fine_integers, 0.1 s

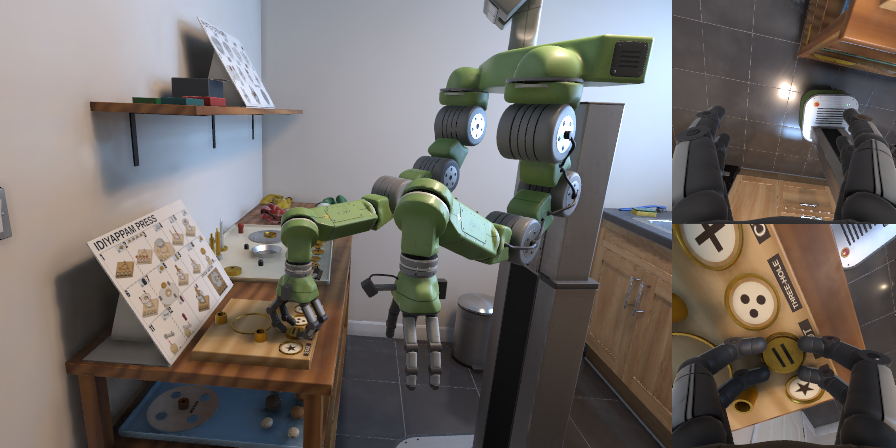R 549 132 879, 2 -1 -100, -81 58 -2, 29, tips 19 -24 130, 18 21 130, -18 22 130, -18 -24 130. L 357 393 987, 0 0 -100, 0 -100 0, 126, tips 18 74 147, 18 -74 147, -18 -74 147, -18 74 147. Base. Camera 552 999 1378, -10 -96 -26, -100 9 4
54881,13238,87942,-14290,27856,-220,2936,1870,-2387,12960,1842,2149,13022,-1842,2185,13029,-1842,-2368,13041,35680,39259,98699,31415,-8,-21,12610,1842,7401,14657,1842,-7409,14653,-1842,-7409,14653,-1842,7409,14653,0,0,0

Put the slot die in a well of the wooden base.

54691,12612,88847,-14418,27806,-227,3605,1870,-2787,12960,1842,2649,13022,-1842,2685,13029,-1842,-2768,13041,35673,39269,98695,31426,-9,-3,12610,1842,7402,14656,1842,-7410,14652,-1842,-7410,14652,-1842,7410,14652,0,2,1
